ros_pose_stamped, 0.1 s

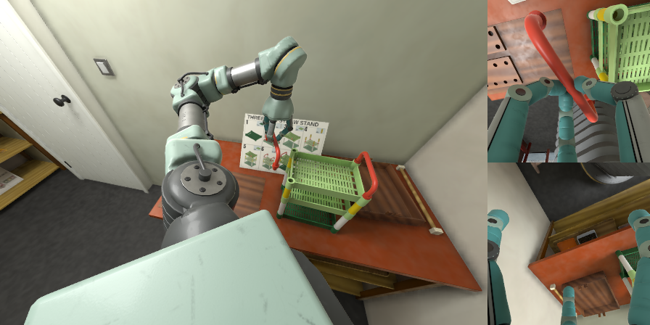R 430 -139 321, 0 0 -100, 0 100 0, 142, tips 0 -82 147, 71 41 147, -71 41 147. L 327 462 352, 0 1 -100, 95 -32 0, 8, tips 0 16 145, 7 -8 143, -6 -7 142. Base. Head 67 46. Camera 56 77 699, 27 65 -72, 92 -38 0
right_pose: {position: {x: 0.4300, y: -0.1392, z: 0.3211}, orientation: {x: 0.000, y: -1.000, z: 0.001, w: 0.001}}
right_gripper: {position: 0.1421}
right_thumb: {thumb_x: 0.0000, thumb_y: -0.0818, thumb_z: 0.1467}
right_index: {index_x: 0.0707, index_y: 0.0408, index_z: 0.1467}
right_middle: {middle_x: -0.0707, middle_y: 0.0408, middle_z: 0.1467}
left_pose: {position: {x: 0.3269, y: 0.4617, z: 0.3517}, orientation: {x: -0.813, y: -0.583, z: -0.001, w: 0.003}}
left_gripper: {position: 0.0075}
left_thumb: {thumb_x: 0.0000, thumb_y: 0.0155, thumb_z: 0.1446}
left_index: {index_x: 0.0073, index_y: -0.0075, index_z: 0.1426}
left_middle: {middle_x: -0.0056, middle_y: -0.0074, middle_z: 0.1422}
base: {forward: 0.0000, left: 0.0000, turn_left: 0.000}
head: {pan: 1.178, tilt: 0.794}

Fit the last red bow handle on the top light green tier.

right_pose: {position: {x: 0.4300, y: -0.1393, z: 0.3211}, orientation: {x: 0.000, y: -1.000, z: 0.000, w: 0.002}}
left_pose: {position: {x: 0.3707, y: 0.4107, z: 0.3761}, orientation: {x: -0.874, y: -0.487, z: 0.004, w: 0.001}}
left_gripper: {position: 0.0249}
left_thumb: {thumb_x: 0.0000, thumb_y: -0.0135, thumb_z: 0.1248}
left_index: {index_x: -0.0210, index_y: 0.0117, index_z: 0.1158}
left_middle: {middle_x: 0.0210, middle_y: 0.0119, middle_z: 0.1163}
head: {pan: 1.175, tilt: 0.795}
